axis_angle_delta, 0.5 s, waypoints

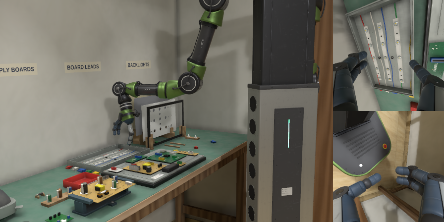R 127 -146 602, 13 66 -74, 39 65 65, 28, tips 0 -23 129, 12 22 131, -12 22 131. L 273 633 893, 25 18 -95, -80 -51 -30, 94, tips 0 56 146, 12 -54 147, -12 -55 147. Base. Camera -1396 683 1267, 98 -16 -15, -16 -99 -2

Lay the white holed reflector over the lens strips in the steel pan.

right position: -0.1 0.0 0.0; rotation: 0.99 -0.15 -0.04 0.1; gripper: 2.8; thumb: 0.0 0.0 0.0; index: 0.0 0.0 0.0; middle: 0.0 0.0 0.0
left position: 1.4 -1.8 5.4; rotation: 0.24 -0.10 -0.97 34.7; gripper: 5.2; thumb: 0.0 -2.2 0.0; index: 0.0 2.3 0.0; middle: 0.0 2.2 0.0
base: 0.0 0.0 0.0
